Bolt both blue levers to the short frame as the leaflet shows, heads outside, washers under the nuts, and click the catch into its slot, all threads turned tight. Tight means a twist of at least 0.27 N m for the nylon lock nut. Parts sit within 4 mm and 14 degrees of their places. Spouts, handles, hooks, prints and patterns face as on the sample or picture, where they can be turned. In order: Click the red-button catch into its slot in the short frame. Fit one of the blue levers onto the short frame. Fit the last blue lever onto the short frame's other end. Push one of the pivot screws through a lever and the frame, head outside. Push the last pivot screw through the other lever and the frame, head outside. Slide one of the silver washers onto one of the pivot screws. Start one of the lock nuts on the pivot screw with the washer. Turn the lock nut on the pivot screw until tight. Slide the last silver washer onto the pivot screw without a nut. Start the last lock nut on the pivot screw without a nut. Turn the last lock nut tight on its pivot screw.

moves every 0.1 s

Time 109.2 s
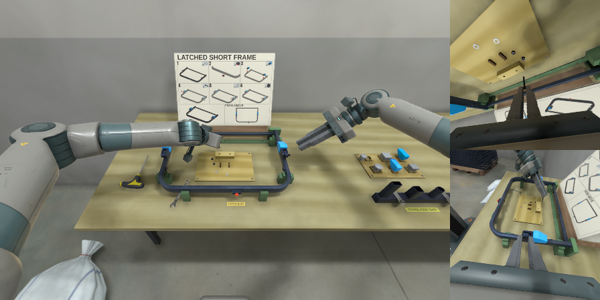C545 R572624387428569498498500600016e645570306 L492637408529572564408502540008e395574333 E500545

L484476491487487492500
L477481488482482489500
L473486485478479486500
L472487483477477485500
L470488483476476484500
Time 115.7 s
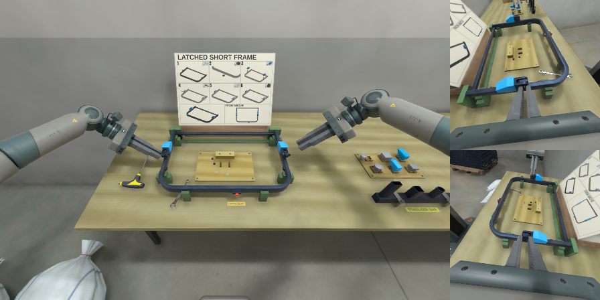C545 R572624387428570498498500600016e645569306 L434638386571570502502500400008e361578304 E500545

R478503496502498492500 L500499499500500501508
R461504494504497486500 L499499499500500505500
R450505492504496482500 L499500499500500512500
R442504491505494479500 L498499499500501520500
R440504490504493477500 L498499498500501527500
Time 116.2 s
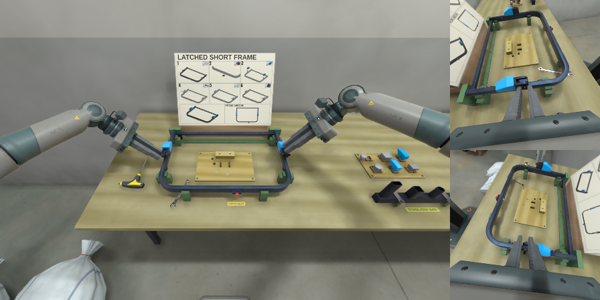C545 R557626384443582499493497600016e640565312 L434638386563578501502500400016e362575306 E500545

R440503491504493477500 L497499499500501532500
R441502491504494477500e447476548 L497499499500500534500e521468530
R441501491503493477500 L497498500500500534500
R441501490503493477500 L498497499500500533500
R443503490502493479500 L498497499500500529500
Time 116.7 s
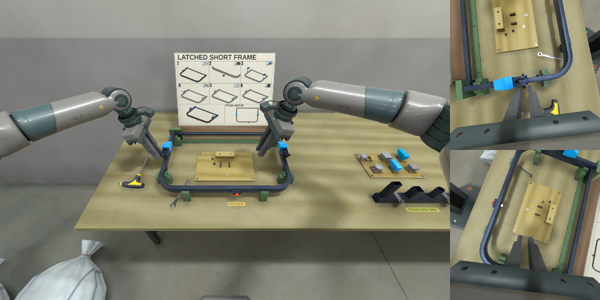C545 R531628381474597499481496598016e618555332 L433638386521598500501500400016e369563317 E500545

R446507491502494481500 L499497499500500523500
R453517492501495485500 L499498500500500514500
R460528493501497489500 L500498499500500506484
R466537494501498493500
R469540495501498495500
